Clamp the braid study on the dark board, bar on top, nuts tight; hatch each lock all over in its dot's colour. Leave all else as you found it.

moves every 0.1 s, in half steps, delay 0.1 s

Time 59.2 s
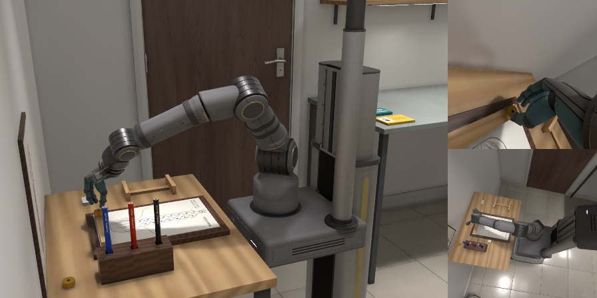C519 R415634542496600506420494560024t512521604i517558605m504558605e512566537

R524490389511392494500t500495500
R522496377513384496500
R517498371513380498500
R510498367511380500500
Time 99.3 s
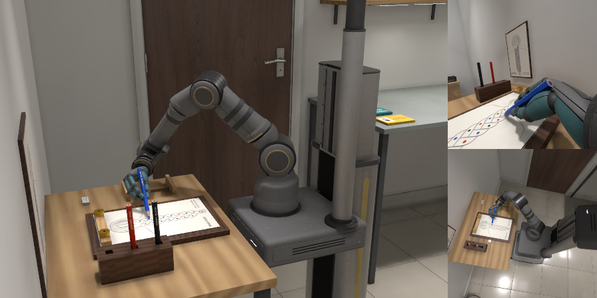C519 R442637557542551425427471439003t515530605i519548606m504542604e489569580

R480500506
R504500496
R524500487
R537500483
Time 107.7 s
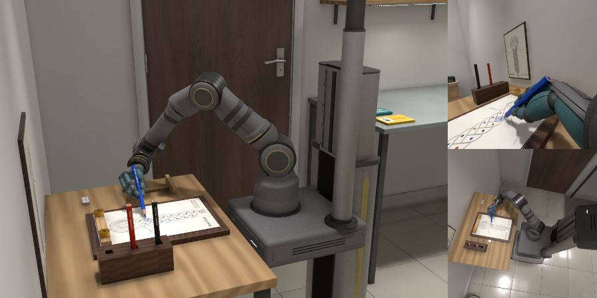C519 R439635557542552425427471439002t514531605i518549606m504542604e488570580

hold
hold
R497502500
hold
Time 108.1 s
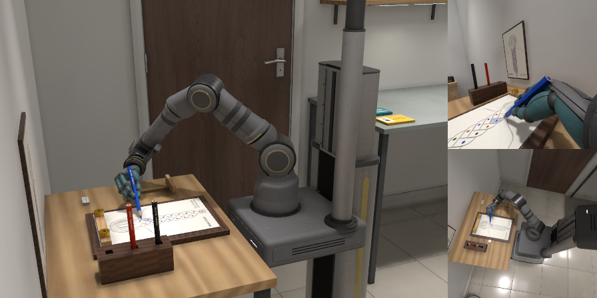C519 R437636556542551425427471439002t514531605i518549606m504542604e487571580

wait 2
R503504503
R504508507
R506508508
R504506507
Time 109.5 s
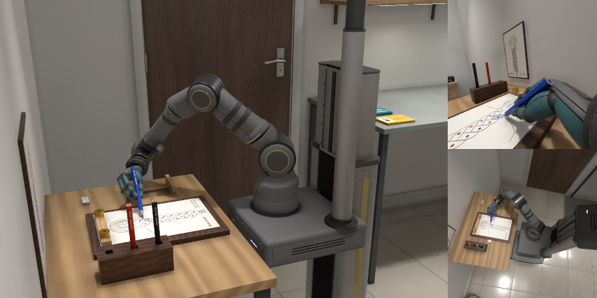C519 R438636558542551425426471439002t515531605i519549606m504542604e487571580

R593492488
R576502491
R544508495
R521506498
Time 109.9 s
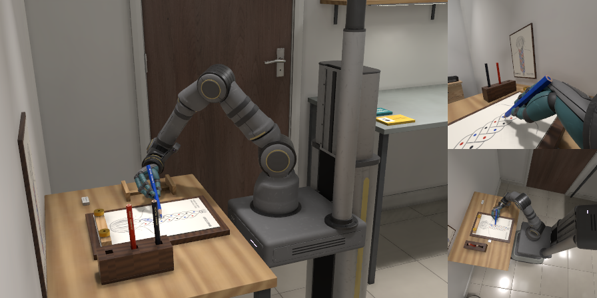C519 R451635556542552425426471439002t515531605i518549606m504542604e494564579

hold
hold
Rt501507498
hold
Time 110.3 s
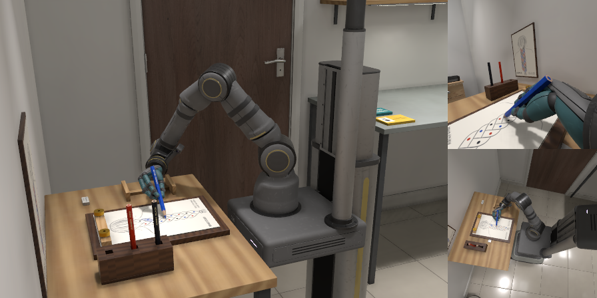C519 R453636556542552425426471439002t515531605i518549606m504542604e495564579

R500502503
R503508506
R503510508
hold
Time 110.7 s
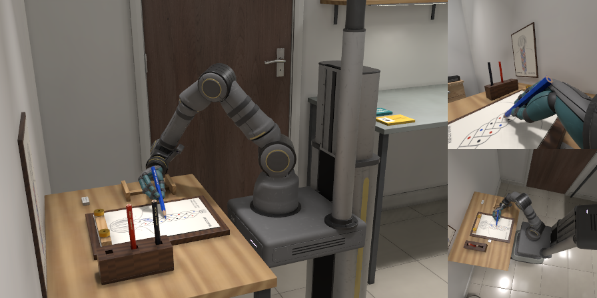C519 R453637556542551425427471439003t514530605i518549606m504542604e494564579

R497504494
R488502478
R483502466
R481502468
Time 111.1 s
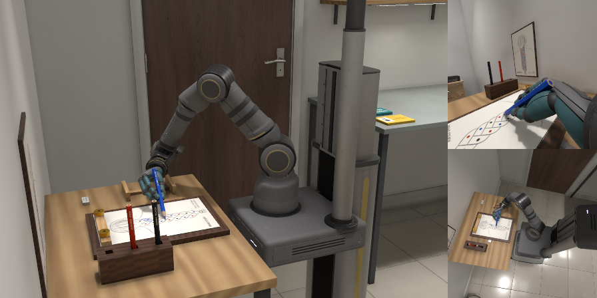C519 R453637555542551425427471439003t515530605i518548606m504542604e494564579

R488500483
R499500504
R509500523
R516500532
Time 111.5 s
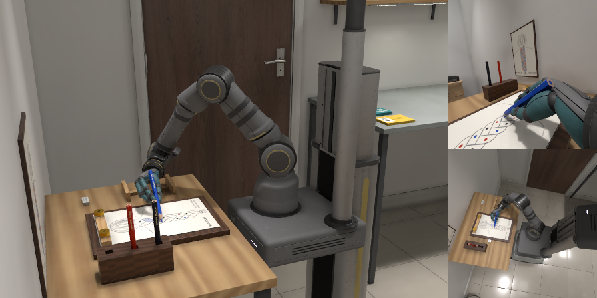C519 R451637553542551425427471439003t515530605i519548606m504542604e493565578

R513500532
R507500524
R497500506
R489500486
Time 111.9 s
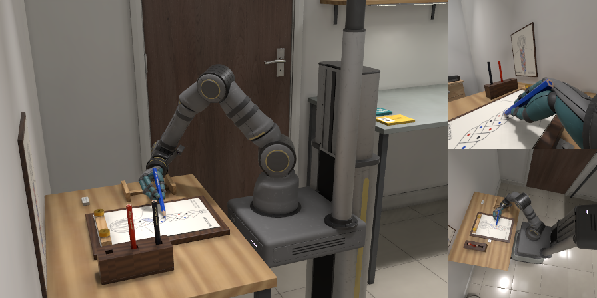C519 R453637557542551425426471439003t515530605i519548606m504542604e494565580

R483500472
R481502462
R481502465
R486502475
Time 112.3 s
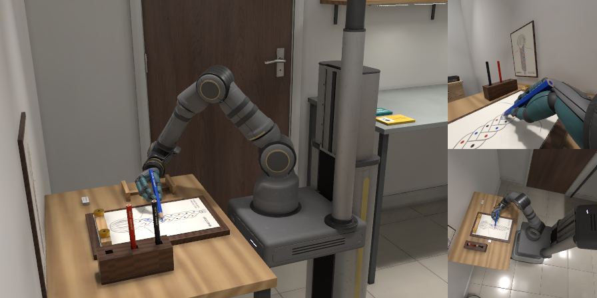C519 R451637553542551425427471439003t515530605i518548606m504542604e493565579

R493500493t500509497e496502490
R506500514
R515500531
R519500541
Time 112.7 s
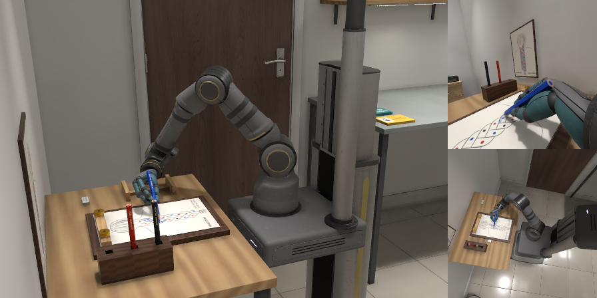C519 R450637552542551425427471439003t514530605i519549606m504542604e492565578

R516500538
R507500527
R496500507
R487500485
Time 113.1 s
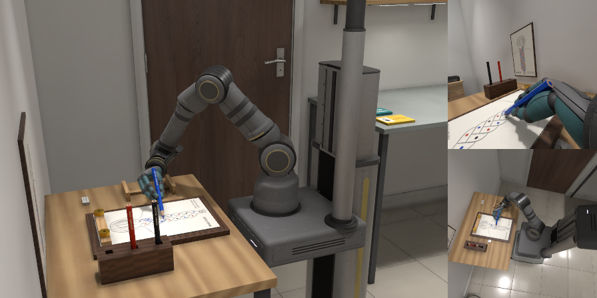C519 R452637558542551425426471439002t514531605i519549606m504542604e493565579

R481500468
R478500456
R480500461
R484500473
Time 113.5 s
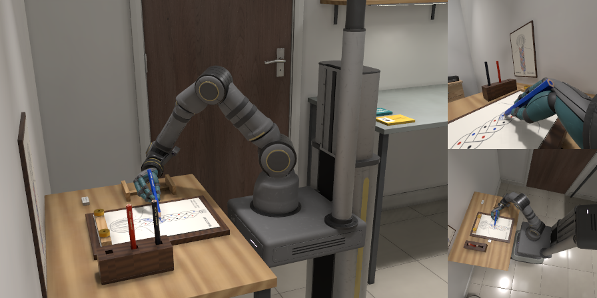C519 R450637553542551425427471439003t514530605i518548606m504542604e492565578

R493502496
R506502517
R515500534
R522500544
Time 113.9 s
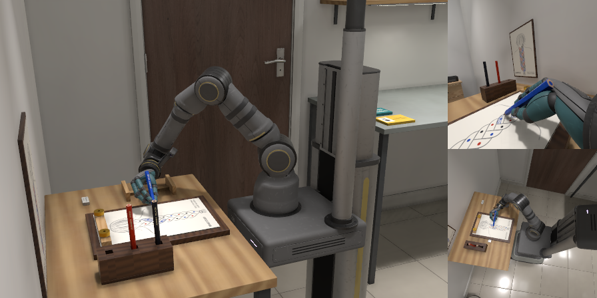C519 R449637552542551425427471439003t514530605i519549606m504542604e492566578

R519500541t500507498
R509500528
R496500507
R486500483
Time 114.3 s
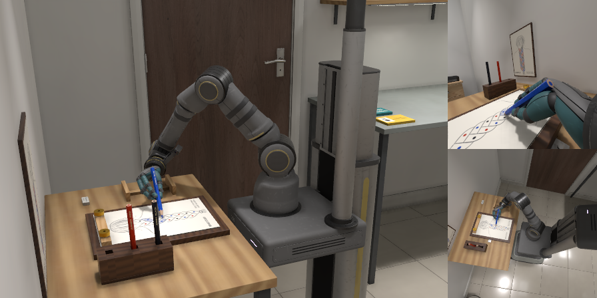C519 R451637558542551425426471439003t514530605i519549606m504542604e492566580

R481500465
R477502455
R478498456
R483492466
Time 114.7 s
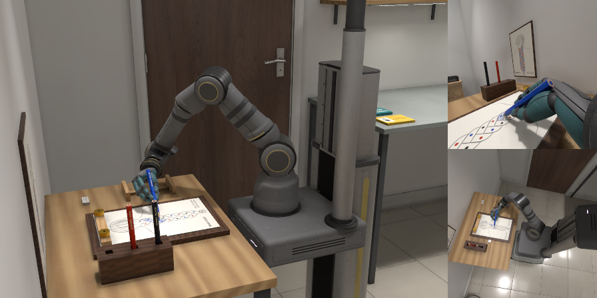C519 R449637553542551425427471439003t514530605i518548606m504542604e492566579

R508486494
R549484536
R574488561
R576498563t503508498
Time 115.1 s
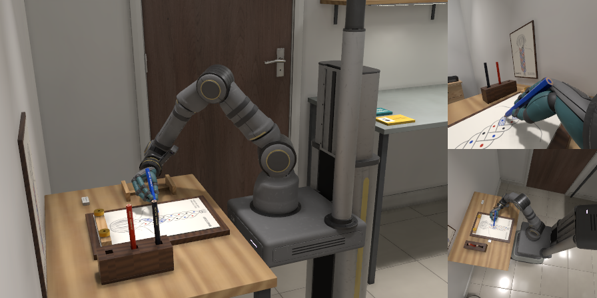C519 R451636553542552425426471439003t512530605i518548606m504542604e493564578

R553506543
R529506522
hold
hold
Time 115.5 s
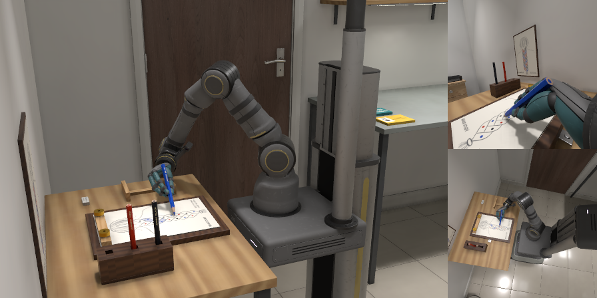C519 R459636560542552425426471439003t513530605i518548606m504542604e497562581

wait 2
R501504504
R503508506
R502510507
R499506507
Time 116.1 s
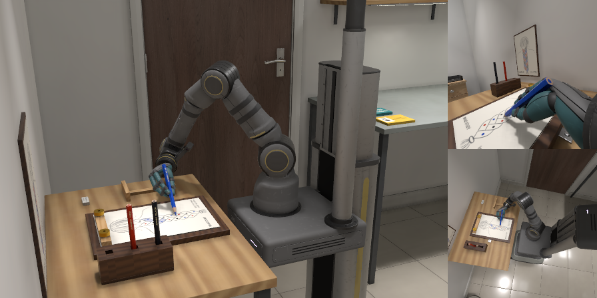C519 R460637561542551425426471439003t513530605i518548606m504542604e496562581

R485504510
R472502514
R466502515
R470500510
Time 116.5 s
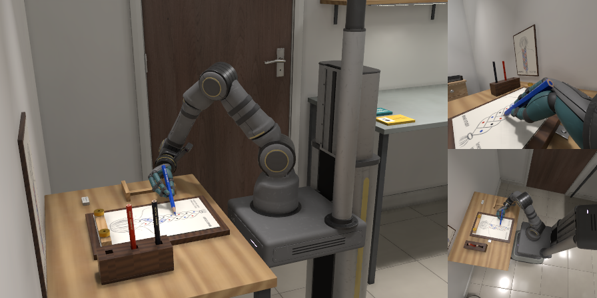C519 R458637562542551425427471439003t514530605i518548606m504542604e495564582

R492500500
R513500493
R528500486
R534500483
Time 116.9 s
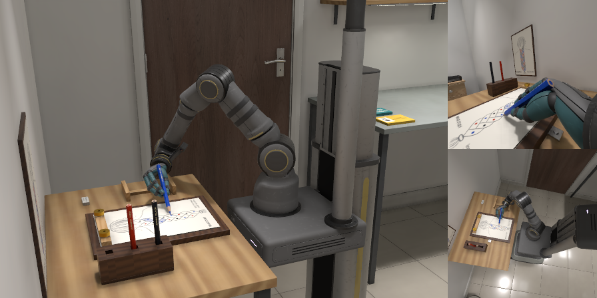C519 R456637563542551425427471439003t515530605i518548606m504542604e494565582

R524500484
R511500489
R490500499
R475500509e484512496
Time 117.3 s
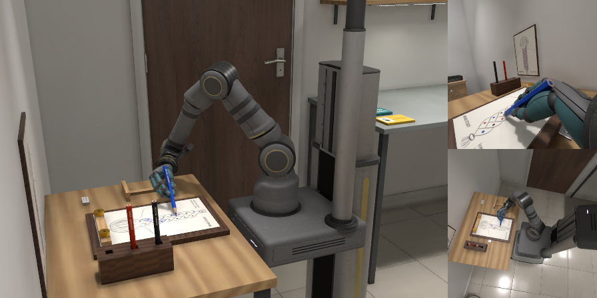C519 R460637561542551425426471439003t514530605i518548606m504542604e496563581

R462500516
R461502520
R468500513
R480500506
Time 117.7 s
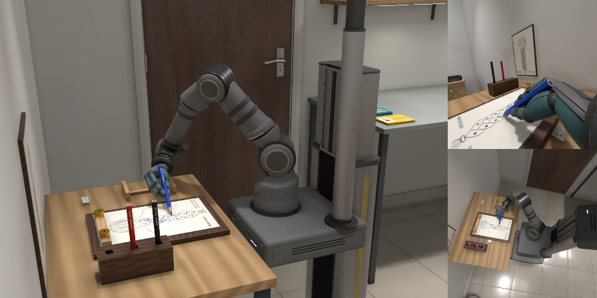C519 R456637562542551425427471439003t514530605i518548606m504542604e493565581

R503500494
R522500486
R538500481
R541500478
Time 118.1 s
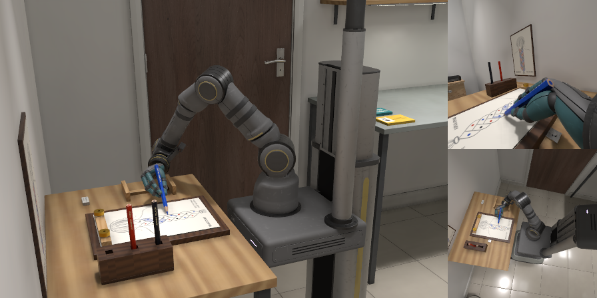C519 R454637563542551425426471439003t514530605i518548606m504542604e493565581

R531502483
R513502487
R490502499
R470500510
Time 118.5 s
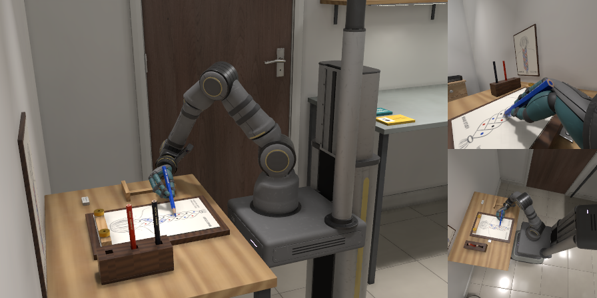C519 R460637560542551425426471439003t514530605i518548606m504542604e496563580

R459500519
R455500523t500508498
R465500516
R480500506
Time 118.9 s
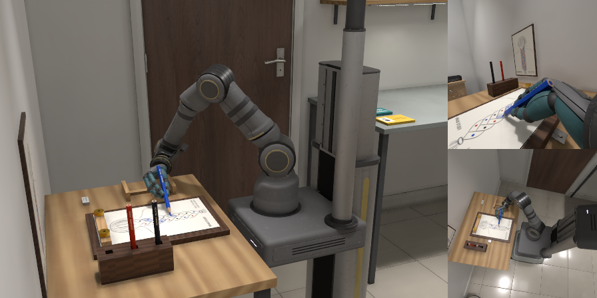C519 R455637562542551425427471439003t515530605i518548606m504542604e493565581

R504500493
R525500486
R539500480
R544500478
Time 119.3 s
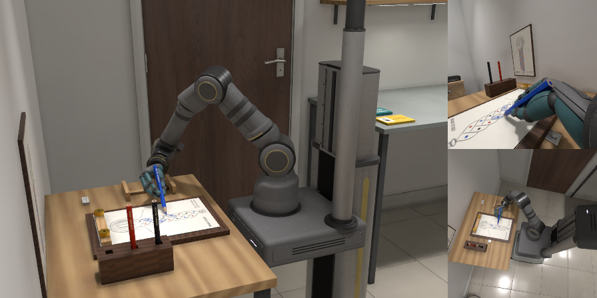C519 R453637562542551425427471439003t514530605i518548606m504542604e493566581

R531500480
R514500486
R490502499
R470500510
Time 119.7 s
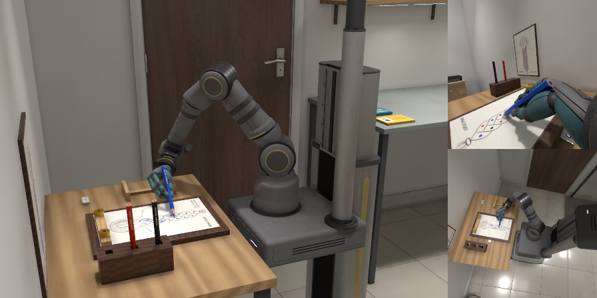C519 R459637559542551425426471439003t514530605i518548606m504542604e496563580

R456500519
R454500522
R462494513
R483490503
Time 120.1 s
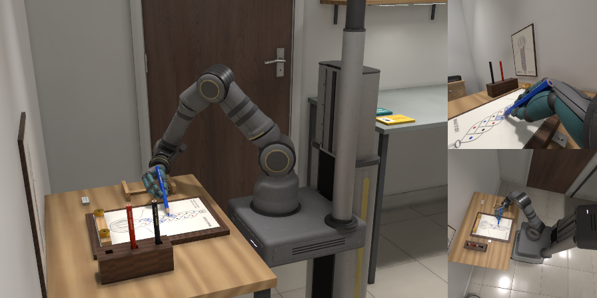C519 R454637561542551425427471439003t514530605i518548606m504542604e493565581

R535484495
R583484492
R600492494
R586502495
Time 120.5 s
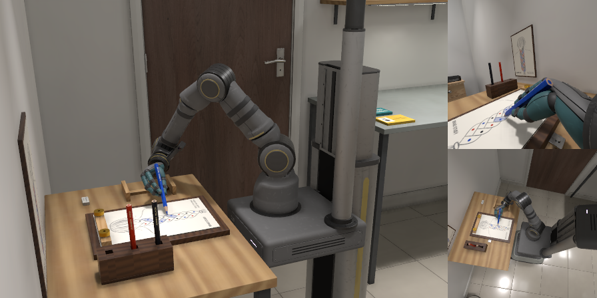C519 R456636561542551425426471439003t513530605i518548606m504542604e495563581

R554508496
hold
R508502500
hold
